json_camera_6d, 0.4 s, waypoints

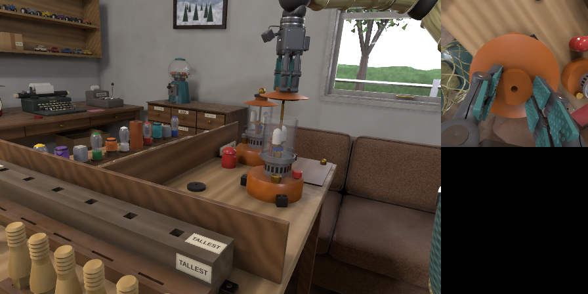R 183 -173 815, -5 96 27, -8 -27 96, 45. Camera 358, 5 -96 -27
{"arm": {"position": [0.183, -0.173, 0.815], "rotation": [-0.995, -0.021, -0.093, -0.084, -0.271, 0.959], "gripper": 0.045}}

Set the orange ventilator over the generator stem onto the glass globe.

{"arm": {"position": [0.182, -0.149, 0.822], "rotation": [-0.995, -0.020, -0.093, -0.084, -0.271, 0.959], "gripper": 0.035}}
